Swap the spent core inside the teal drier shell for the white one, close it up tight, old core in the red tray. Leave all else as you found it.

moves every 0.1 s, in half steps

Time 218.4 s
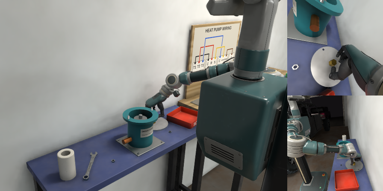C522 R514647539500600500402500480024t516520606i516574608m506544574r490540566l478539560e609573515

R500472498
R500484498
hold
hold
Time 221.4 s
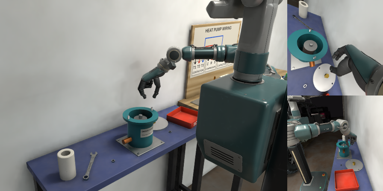C522 R508608521500600500400500501029t515526624i524569625m506569625r490540566l479539559e614557514

R467482407498530500500t501519495i499491498m500491497r500500498l500500498
R469488409500528500500t500500501i500498500m500499500r500499500l499500500
R471496414500528500500t500506498i500496499m500496499r500500499l500500499
R473506424498524500500t499491502i501503501m500503501r500500501l500500501
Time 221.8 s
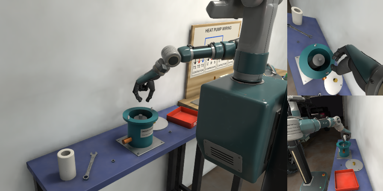C522 R502606503500600500402500521018t515533623i523565625m506565624r490540565l478539559e607552514

R478516437498520500500m500502501e457486503
R487528458500512500500e467496502
R495532477500506500500
R499524492
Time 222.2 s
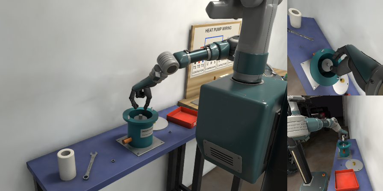C522 R499611494500600500405500530025t515527624i524567625m506567625r490540566l478539559e601551515

R501510496
hold
R501500496
hold
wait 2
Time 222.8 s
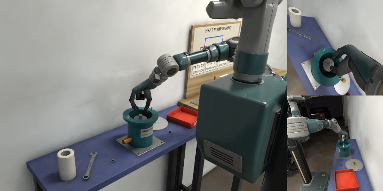C522 R499612494500600500405500530025t515527624i524567625m506567625r490540566l478539559e600552515

R501510496
R501520496
R499526496
R498524498
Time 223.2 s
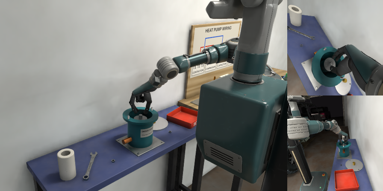C522 R499616494500600499405500530025t515527624i524567625m506567625r490540566l478539559e600553515

R498524498
R501524496
R501514496
hold
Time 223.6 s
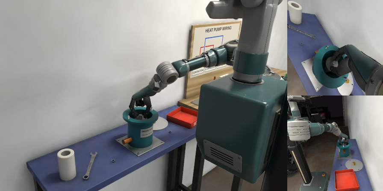C522 R499620494500600499405500530025t515527624i524567625m506567625r490540566l478539559e599556516

hold
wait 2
Rt500505500i500495500m500495500
hold
Rt500505500i500495500m500495500
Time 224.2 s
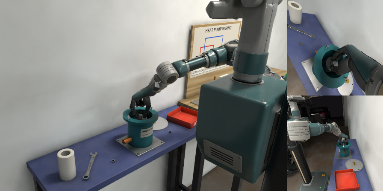C522 R499620494500600499405500530017t515531624i524563625m506563625r490540566l478539559e599556516

Rt500504500i500495500m500495500
Rt500504500i500495500m500495500
Rt500504500i500495500m500495500
Rt500499500i500495500m500500499
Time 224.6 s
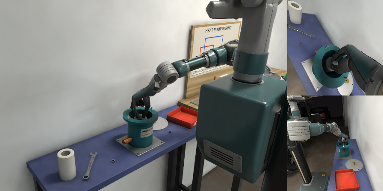C522 R499620494500600500405500530010t515533625i524557626m506559626r490540566l478539559e599556516

Ri500495500m500501499
Ri500494500
Rt501507498i499499499m500497499
Rt501509498i499498498m500495499r500500497l501501498
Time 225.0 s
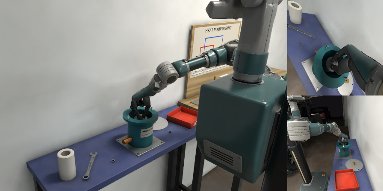C522 R499620494500600499405500530008t515533624i524553626m506560625r490540566l478539559e599556516

hold
R500496498i499498499r500500497l501500497
R498492498t500508498m500495498r500500497l500500498
R498480498r500500497l500500498
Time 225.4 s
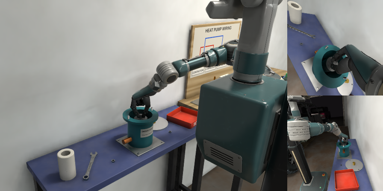C522 R499619494500600499405500530007t515535624i523554625m506560626r490540562l479540556e599556516

R499462496m500494498r500500497l500500498
R500444498r500500497l500501498
R500432498i499497499l500501498e509466493
R505434511500498500500t500509497m499493497r500501498l500501498
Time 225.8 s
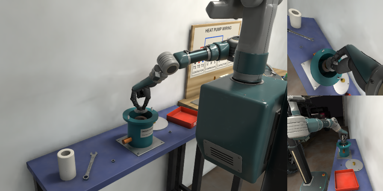C522 R499608494500600500405500530007t515535624i523554625m507559626r490540559l478541553e601551515

R512442534500492500500t500510497i499496499l500501498
R524464564500486500500t500511496m499492496r500501498l500501498
R535486587500480500500r500501499
R542502600500478500500t500510497
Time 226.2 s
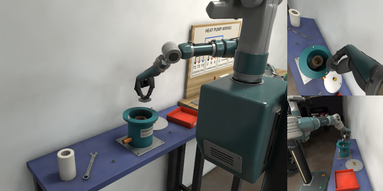C522 R504603508500600499402500520006t515535624i523553625m505559625r490541557l478542551e609551514

R543506604502476500500r499502499
R537518589502478500500e533524496
R526540562502484500500e518520498
R514558532502492500500
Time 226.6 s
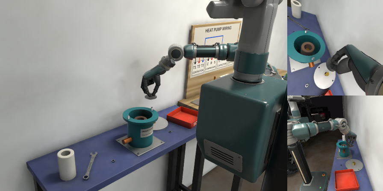C522 R510608525500600499400500507007t515535624i523553625m505559625r490543556l478542551e616556513

R505568509
R502570498t499511497i500498499
R503570494
R502568496
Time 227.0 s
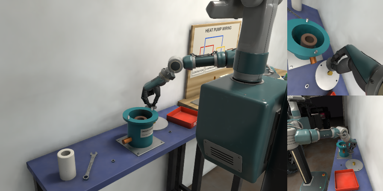C522 R510622525500600500400500507006t515535624i524553625m505559625r490543556l478542551e616561514

R501570496
R501570496e485520504
R501570496e485518504
R501562496
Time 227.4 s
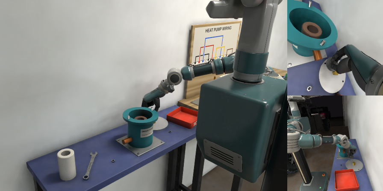C522 R510637526500600500400500507006t515535624i524553625m505559625r490543556l478542551e613565514

R502556496
R502540496
Rt498510497m500492496
hold
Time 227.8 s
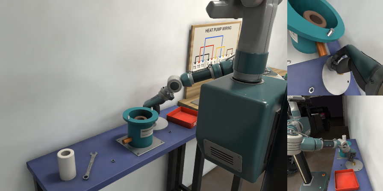C522 R511644526500600500400500507006t514535624i524553625m505559625r490543556l478542551e612568515

hold
hold
R498498498
hold
hold
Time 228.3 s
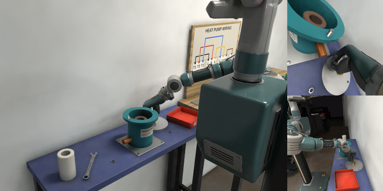C522 R510643526500600500400500507006t514535624i524553625m505559625r490543556l478542551e612568515

hold
hold
R501502494502498502500
R503508494501498504500
R503512492501500504500
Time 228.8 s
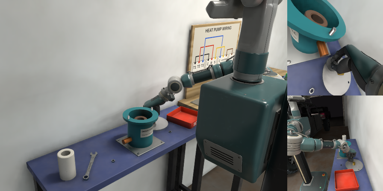C522 R511645525498600500400498506006t514535624i524553625m505559625r490543556l478542551e613569515

R503510494501500504500
R501510494501500504500
R501510496
R501498496
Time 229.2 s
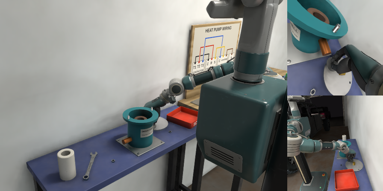C522 R510646525495600501400495506006t514535624i523553625m505559625r490543556l478542551e613570514

hold
Ri500499500m500491496
hold
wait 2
Rt499508497i500500499m500493497
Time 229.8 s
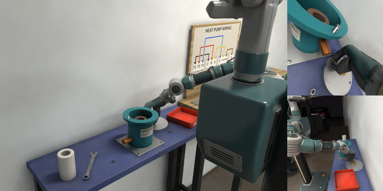C522 R511646525496600501400496506006t514535624i524553625m506559625r490543556l478542551e613570514

Rt500502499i499500500m500498499
Rt500499500i500501500m500501500
Rt500499500i500501500m500501500
Rt500498500i500502500m500502500
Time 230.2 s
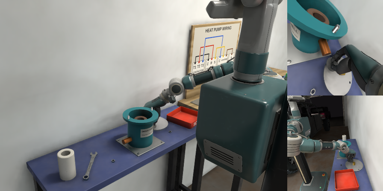C522 R511646525496600501400496506010t514533624i524554625m506561625r490543556l478542551e614570514

Rt500498500i500503500m500502500
Rt500495500i500509500m500506500r500499502l500499501
R501498496t501491500i500514500m500510500r500498504l501498503
Rt501493500m500507500r500499503l501498506
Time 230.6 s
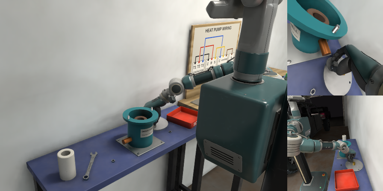C522 R511646525496600501400496506023t514528624i524563625m506567625r490542558l478541552e614570514

Rm500503500r500499506l500500504
Rl500500502
Rr500499505l500500502
R500498498r500500502
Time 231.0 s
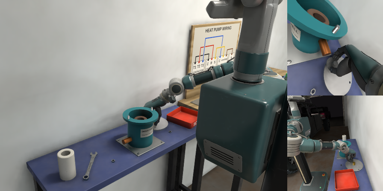C522 R511646525496600501400496506031t515524624i524569625m506570625r490540564l478540557e614570514

Rr500500502
Rm501500500l501500501
R501496496
R501492496
R498476498l500499501
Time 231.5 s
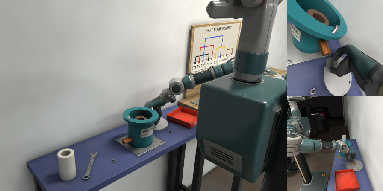C522 R511645525496600501400496506032t515523624i524569625m507570625r490540566l479540558e614569514

R498464498
R499470496
R501488496
hold
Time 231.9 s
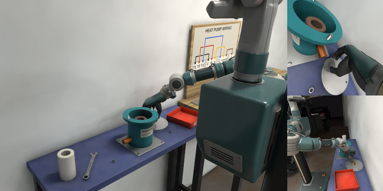C522 R511640525496600501400496506032t515523624i524569625m507570625r490540566l478539559e615568514

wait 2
Rt500499500i500503501m500499499
Rt500491502i498512503m499490494
Rt500478502i496525502m498479477
Rt500470499i495529498m499476460
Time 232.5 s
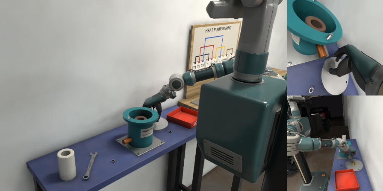C522 R511640525496600501400496506043t514513627i522584628m504558615r490540566l478539559e615568514

Rt501475497i494522496m502486461
Rm501496476
Rm500499490
Rm500500496
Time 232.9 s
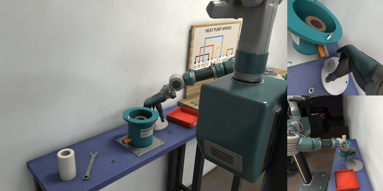C522 R511640525496600501400496506070t516489623i516604624m506544576r490540566l478539559e615568514

Ri499502499
hold
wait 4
R499484496t499505501i500499500
R498468498t500511501i500493501
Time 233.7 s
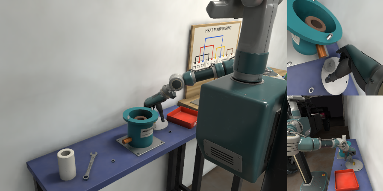C522 R511640525496600501400496506069t515489623i515602625m506544574r490540566l478539559e615568514

R498450498t500515501i500489500
R500442498t500513500i500493499
R500432498t500512500i500496498
R498426498t500513500i500494499e506472497
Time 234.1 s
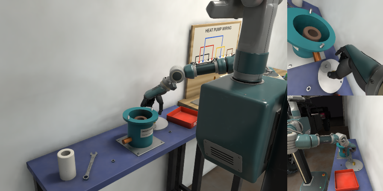C522 R511629525496600501400496506045t515507624i515590625m506544574r490540566l478539559e617565513

R499422496t500513500i500488500
R497420496t500511500i500487500
R496430485498504498500t500509500i500488500
R493442473499506496500t500508500i500488500
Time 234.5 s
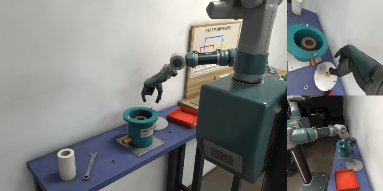C522 R511614524496600501400496507024t515521624i515575625m506544574r490540566l478539559e618560513

R487454458499508492500t500508500i500488500
R484460450497510490500t500499500i500499500
R480470437498514488500t500505499i500495499m500500499r500500499l501500499
R479476427496516485500t500504500i500495500m500500501r501500500l501500500e459464505
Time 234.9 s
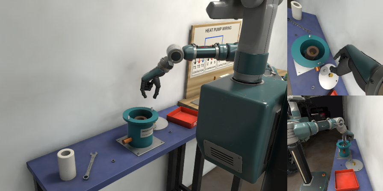C522 R508606515503600499401503514015t515526624i515567625m506544574r490540566l479539559e614555513

R480480421496516483500t500504500i500496500m500500501r500500501
R480482423496516483500t500499500i500501500r500500501l500500501
R483492431498516486500t500505499i500496499m500500499r500500499l500501500
R485502442498514488500t500501500i500499500m500500499r500500499
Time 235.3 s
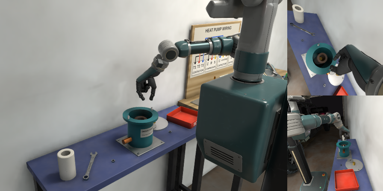C522 R505603500513599497404514525009t515530624i515563625m506544574r490540566l479539559e603548514

R488516454497510492500t500502500i500498500
R490524465499506494500t500506499i501495499m500500498r500500498l500500499
R497532479t500501500i500499500m500500501r499500500l500499500
R499536490t500498501i500502501r500500501l500499501e492506501
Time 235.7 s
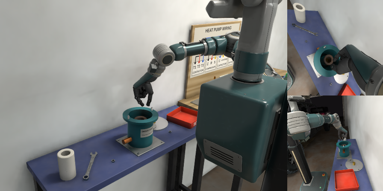C522 R503607493518598495406518530002t515535624i516559624m506544573r490540565l479539559e597547514

R501540496i499503501
R501538496500500500500
R501538496
R500536498
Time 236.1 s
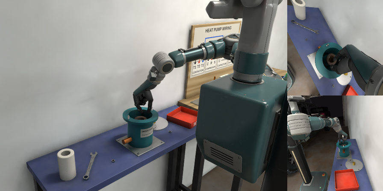C522 R503615493518598494407519530007t515531625i515562625m506544574r490540566l479539560e596550515

R500534498
R501530496
R501518496
hold
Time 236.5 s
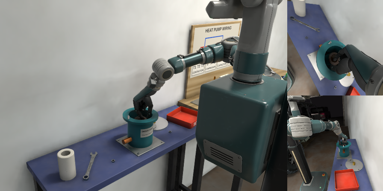C522 R503621493518598494406519530007t515531625i515562625m506544574r490540566l479539560e595553515

R500500498
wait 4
R501502496
R500506498
R502510498
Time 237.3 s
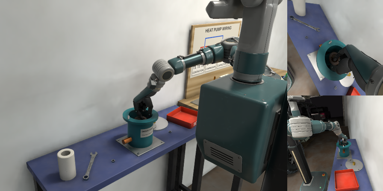C522 R504622493518598494406519530007t515531625i515562625m506544574r490540566l479539560e595553515

R500512498
R500512498
R500510498
R500510498
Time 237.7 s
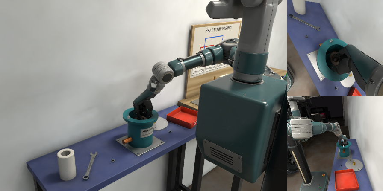C522 R504624493518598494406518530007t515531625i515562626m506544574r490540566l479539560e595554516

R501510496
R501510496
hold
hold
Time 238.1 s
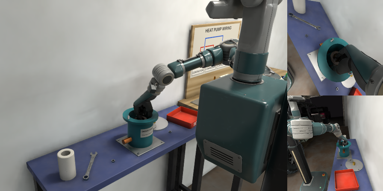C522 R504626493518598494406519530007t515531625i515562626m506544574r490540566l479539560e595555516

hold
Rt500507500i501495500
hold
Rt500507500i501494500
Rt500506498i501494498m500500499r500500499
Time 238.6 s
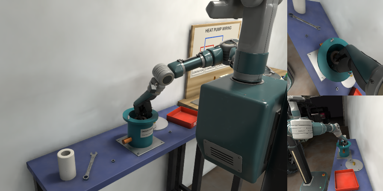C522 R504626493518598494406518530002t515535626i516560627m506544574r490540566l479539560e595555516

Rt501512495i502487495m500500497r500500497l501501498
Rt502519492i503482492
R498498498m500500497r500500497l501500497
R498494498m500500497r500500497l500500497
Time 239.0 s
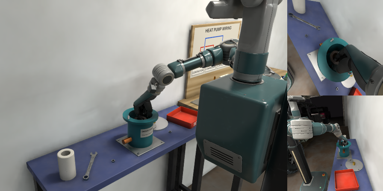C522 R504626493518598494406518530000t515536624i516558625m506544571r490540563l479539557e595555516

R501484496502500502500m500500497r500500497
R502468496503500508500m500500497r500500497l500500498
R505448495506500519500m500500497r500500497l501501498e537484495
R505428495509500527500
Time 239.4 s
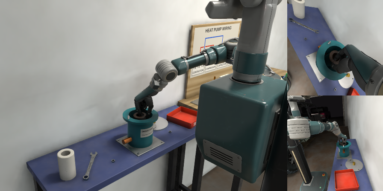C522 R504619493509600497405510531000t514537624i516559625m506544567r491540559l479540554e599554515

R505416495509500525500t504517494m500500497r500501498l500501498
R500414498
R498414500501500504500m500500497r499501498l500501498
R496416498
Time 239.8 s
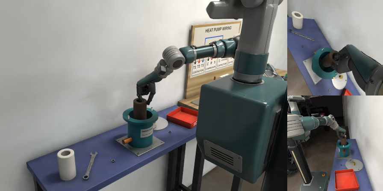C522 R504602493500600500405500531000t514537624i516559625m507544564r490541557l479541552e606549514

R498416498e507464491
R498416498m500501499r500502499l500501499e505462491
R500414500e507468491
R506418503500502500500e509474489
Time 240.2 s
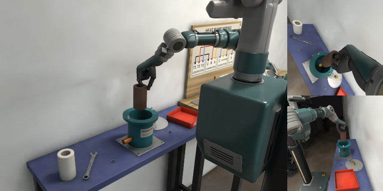C522 R504586493500600500405500531000t514537624i516559625m507545563r490543556l478542551e607542512

R520434517500504500500
R544470536500506500500
R567506557500508500500
R580528567500510500500
